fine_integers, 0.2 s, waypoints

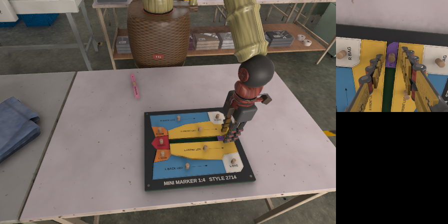R 712 278 850, 0 0 -100, 97 22 0, 34. Base. Camera 1087 53 1401, -65 1 -76, 0 100 1
71191,27774,85013,-19566,-24557,15,3382,0,0,0

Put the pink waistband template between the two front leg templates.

70491,27007,87080,-18471,-25402,-13,3382,2,5,-1
